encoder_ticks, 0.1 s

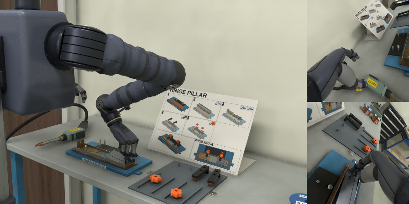R joints 75 9 -118 101 -108 100 7, 374 -81 43, 1 2 -100, 7 -100 -2, 0, tips 14 41 124, 25 51 126, 6 52 125, -11 42 56, -22 41 51. L joints 59 90 -86 109 131 -24 -52, 448 348 169, 10 -27 -96, -78 57 -24, 74, tips 15 -2 125, 23 -91 125, 7 -91 125, -10 -40 66, -22 -39 59. Torso joints 837. Base. Camera -451 -894 535, 74 63 -23, 65 -76 3
2906,2148,707,3201,817,3187,2129,0,14,41,124,25,51,126,6,52,125,-11,42,56,-22,41,51,2719,3073,1073,3294,3543,1776,1452,74,15,-2,125,23,-91,125,7,-91,125,-10,-40,66,-22,-39,59,837,0,0,2048

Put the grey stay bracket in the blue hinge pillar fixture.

2915,2151,714,3212,825,3195,2131,0,20,68,111,20,37,120,5,38,117,-11,43,56,-21,41,52,2719,3073,1073,3294,3544,1776,1451,74,15,-2,125,23,-91,125,7,-92,125,-10,-40,65,-21,-39,59,837,0,0,2048
